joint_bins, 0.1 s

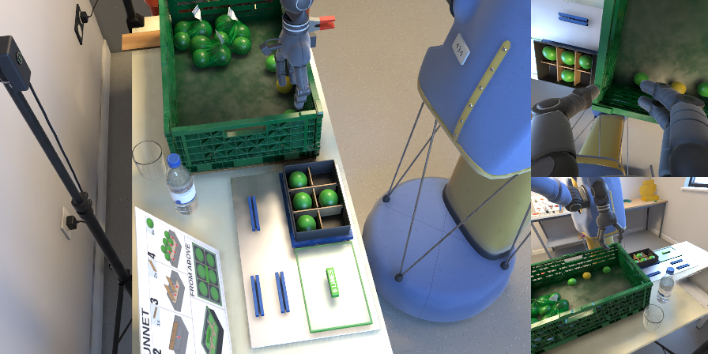R joints 133 45 -118 140 -65 19 -83, 521 -179 232, 6 9 -99, -6 -99 -10, 67, tips 0 -46 176, 15 44 178, -15 45 178. Torso joints 560. Camera 881 712 1250, -17 -54 -83, -94 34 -3

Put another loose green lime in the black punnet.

124 134 123 127 125 129 113 113 128 128 128 128 128 128 128 128 128 129
